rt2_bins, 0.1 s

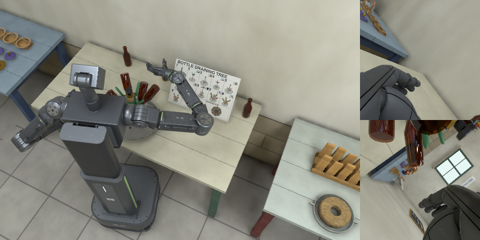R 492 -200 373, 92 39 6, -37 91 -19, 79, tips 12 -7 104, 18 84 106, 4 85 106, -11 86 103, -23 83 88. L 395 310 112, 79 -61 -7, -61 -79 0, 81, tips 13 11 103, 18 -87 105, 3 -89 106, -11 -90 102, -24 -88 86. Base. Camera -740 -526 1727, 54 9 -84, 14 -99 -1

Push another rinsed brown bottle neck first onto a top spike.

0 128 128 128 128 128 128 5 128 128 128 128 128 128 128 128 128 128 128 128 128 128 128 128 128 128 128 128 128 0 128 128 128 128 128 128 128 128 128 128 128 128 128 128 128 112 114 128
